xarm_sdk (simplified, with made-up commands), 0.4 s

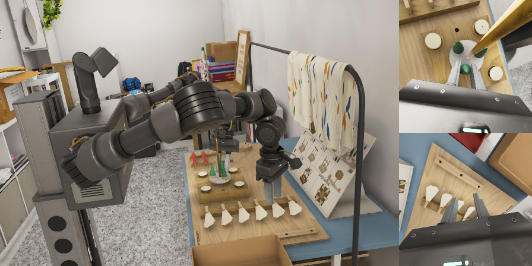R 589 -263 881, 0 0 -100, -70 -71 0, 37. L 482 89 825, -23 -41 -88, -87 50 0, 23. Base. Camera 349 -1137 1407, 5 95 -32, 99 -8 -11
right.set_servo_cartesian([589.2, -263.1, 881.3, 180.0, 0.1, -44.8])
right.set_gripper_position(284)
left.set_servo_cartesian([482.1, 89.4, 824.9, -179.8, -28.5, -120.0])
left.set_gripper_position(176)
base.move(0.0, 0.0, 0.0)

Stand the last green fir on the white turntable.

left.set_servo_cartesian([482.3, 89.4, 821.8, -179.8, -28.4, -120.0])
left.set_gripper_position(98)
